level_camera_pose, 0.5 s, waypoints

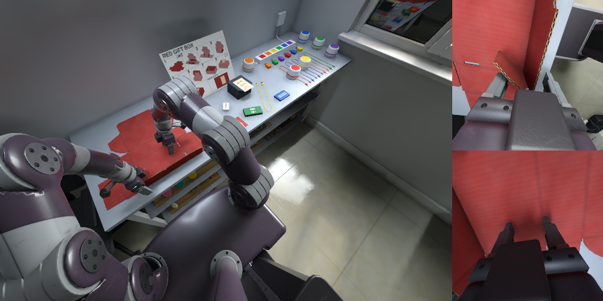R -301 689 421, -16 98 -13, -62 0 79, 61. L -357 667 214, 5 100 4, 61 0 -79, 70. Base. Camera 707, 0 86 50, 100 0 0
R425672355484598487438500579061 L411667304505600504561500421070 B500500500

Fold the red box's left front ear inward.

R425675355484598487438500578062 L413665308506600504561500421013
